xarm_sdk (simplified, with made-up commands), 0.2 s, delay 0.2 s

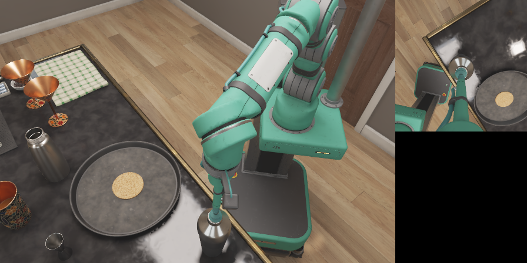R 599 -240 186, 1 0 -100, 42 -91 1, 0. Camera 930 -230 857, -66 -10 -75, -16 99 0
arm.set_servo_cartesian([599.3, -239.8, 185.7, 179.7, -0.3, 25.0])
arm.set_gripper_position(0)

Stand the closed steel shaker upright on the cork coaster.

arm.set_servo_cartesian([598.7, -238.7, 155.7, 179.8, -0.2, 25.1])
